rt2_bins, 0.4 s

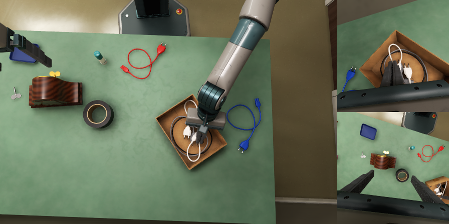R 658 -352 354, 0 0 -100, 0 100 0, 128. L 905 154 63, 50 -7 -87, -23 -97 -6, 3. Camera 903 27 906, -14 2 -99, 9 100 0

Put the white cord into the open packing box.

0 128 128 129 128 128 128 0 133 148 119 128 131 128 197
